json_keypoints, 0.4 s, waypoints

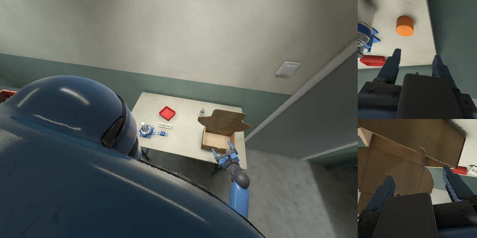R 448 -29 137, 67 55 -50, -74 52 -42, 94. L 220 659 101, 61 7 -79, 3 99 12, 62. Base. Camera 88 40 849, 45 31 -84, 57 -82 0
{"right": {"points": [367.7, -94.4, 197.3, 490.4, -58.7, 160.9, 405.9, 0.9, 113.0]}, "left": {"points": [146.0, 650.7, 195.1, 220.8, 700.1, 105.4, 218.4, 618.9, 95.9]}, "base": [0.0, 0.0, 0.000]}

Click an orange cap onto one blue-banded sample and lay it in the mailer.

{"right": {"points": [367.5, -94.0, 197.2, 490.2, -58.5, 160.8, 405.8, 1.2, 112.8]}, "left": {"points": [118.0, 657.9, 168.8, 207.9, 680.2, 82.1, 190.3, 600.4, 82.0]}, "base": [0.0, 0.1, 0.000]}
